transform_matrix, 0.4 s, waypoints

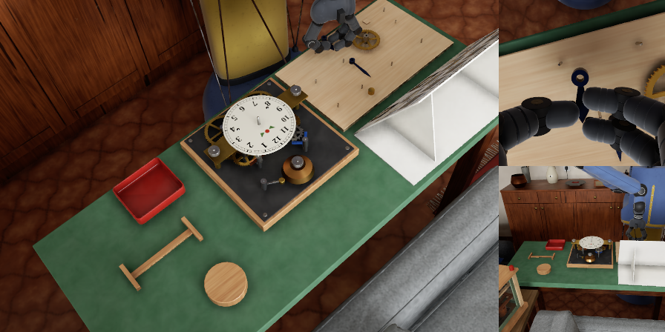R 503 13 878, 0 -1 -100, 2 100 -1, 2, tips 0 -14 158, 15 10 160, -15 12 159. Camera 1396 -489 1929, -52 13 -84, 39 91 -10
matrix: -1.000 0.016 -0.001 0.503 0.016 1.000 -0.008 0.013 0.001 -0.008 -1.000 0.878; gripper: 0.002; thumb: 0.000 -0.014 0.158; index: 0.015 0.010 0.160; middle: -0.015 0.012 0.159

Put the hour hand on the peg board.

matrix: -0.999 -0.036 -0.007 0.494 -0.036 0.999 0.004 0.028 0.007 0.004 -1.000 0.840; gripper: 0.000; thumb: 0.000 -0.012 0.157; index: 0.015 0.007 0.159; middle: -0.015 0.010 0.158
